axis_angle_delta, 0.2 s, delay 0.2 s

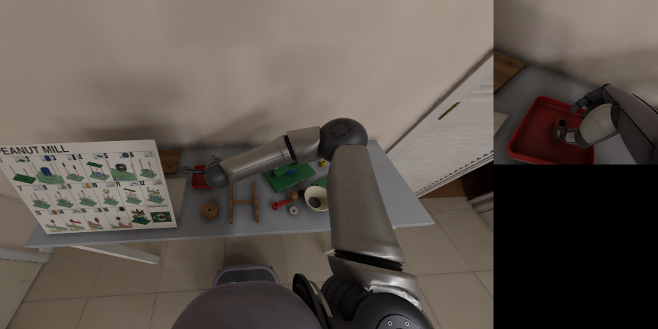R 482 117 53, 14 45 -88, 96 -28 1, 20, tips 13 17 105, 13 62 106, 5 36 62, -9 34 55. Base. Head -4 54. Camera 124 -5 574, 59 -4 -81, -7 -100 0

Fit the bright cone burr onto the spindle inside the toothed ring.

position: 3.2 -8.9 1.8; rotation: 0.04 0.14 -0.99 2.4; thumb: 0.0 0.0 0.0; index: 0.0 0.0 0.0; middle: 0.0 0.0 0.0; ring: 0.0 0.0 -0.1
